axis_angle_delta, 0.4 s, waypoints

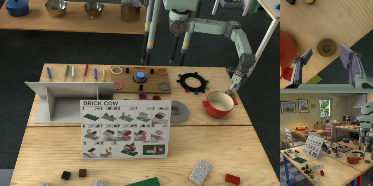R 663 308 49, 0 0 -100, -69 72 0, 84. Base. Camera 1750 -464 1139, -69 12 -71, 8 99 9

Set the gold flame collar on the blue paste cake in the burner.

position: -0.1 0.1 -3.1; rotation: -0.07 0.07 -1.00 0.5
base: 0.0 0.0 0.0
